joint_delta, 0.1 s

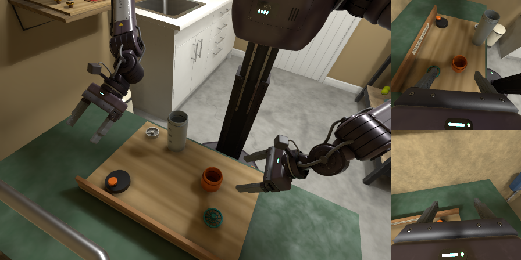R joints 37 78 -69 109 1 -45 -87, 574 -408 215, 81 -26 -53, -29 -96 3, 87. L joints 77 39 -105 86 -36 25 -131, 502 37 160, -6 -69 -72, -100 4 5, 93. Torso joints 831. Base. Camera 879 -42 644, -70 -14 -70, -30 95 10

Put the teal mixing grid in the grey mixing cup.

R467542484560486503517467 L473465515471512405582467 B500500500
